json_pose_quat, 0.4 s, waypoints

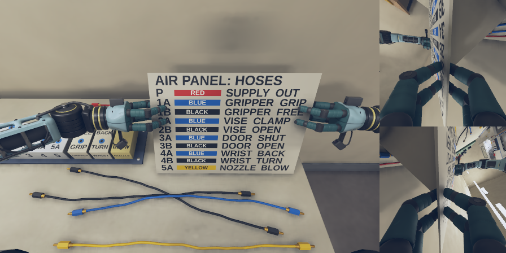R 438 -294 173, 17 98 -10, -85 20 49, 0, tips 19 -6 130, 19 7 130, -19 7 130, -19 -6 131. L 439 73 173, 17 -98 -10, 85 20 -49, 0, tips 19 6 130, 19 -7 130, -19 -7 130, -19 6 131. Base. Head 0 54. Camera 125 -1 556, 58 0 -81, 0 -100 0
{"right": {"position": [0.438, -0.294, 0.173], "rotation": [0.388, -0.317, 0.670, 0.547], "gripper": 0.000, "thumb": [0.019, -0.006, 0.130], "index": [0.019, 0.007, 0.130], "middle": [-0.019, 0.007, 0.130], "ring": [-0.019, -0.006, 0.131]}, "left": {"position": [0.439, 0.073, 0.173], "rotation": [0.389, 0.318, 0.671, -0.546], "gripper": 0.000, "thumb": [0.019, 0.006, 0.130], "index": [0.019, -0.007, 0.130], "middle": [-0.019, -0.007, 0.130], "ring": [-0.019, 0.006, 0.131]}, "base": [0.000, 0.000, 0.000], "head": [0.001, 0.949]}

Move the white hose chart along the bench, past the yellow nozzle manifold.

{"right": {"position": [0.438, -0.294, 0.172], "rotation": [0.388, -0.317, 0.672, 0.546], "gripper": 0.026, "thumb": [0.019, -0.025, 0.130], "index": [0.019, 0.026, 0.130], "middle": [-0.019, 0.026, 0.130], "ring": [-0.019, -0.025, 0.131]}, "left": {"position": [0.439, 0.073, 0.172], "rotation": [0.389, 0.318, 0.672, -0.545], "gripper": 0.026, "thumb": [0.019, 0.025, 0.130], "index": [0.019, -0.026, 0.131], "middle": [-0.019, -0.026, 0.131], "ring": [-0.019, 0.026, 0.131]}}
